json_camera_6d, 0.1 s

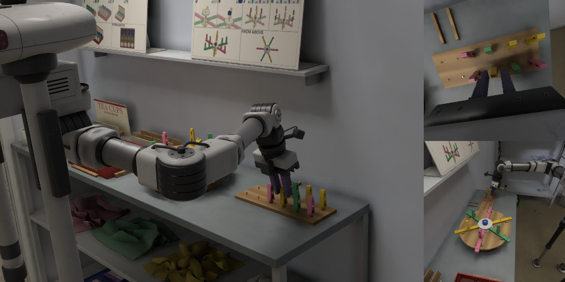R 187 131 1448, 25 85 45, 67 18 -72, 26. Base. Camera 642, -7 -95 -31
{"arm": {"position": [0.187, 0.131, 1.448], "rotation": [0.694, -0.486, 0.531, 0.674, 0.180, -0.716], "gripper": 0.026}, "base": [0.000, 0.000, 0.000]}

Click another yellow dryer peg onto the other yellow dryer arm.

{"arm": {"position": [0.187, 0.131, 1.448], "rotation": [0.694, -0.483, 0.534, 0.673, 0.173, -0.719], "gripper": 0.000}, "base": [0.000, 0.000, 0.000]}
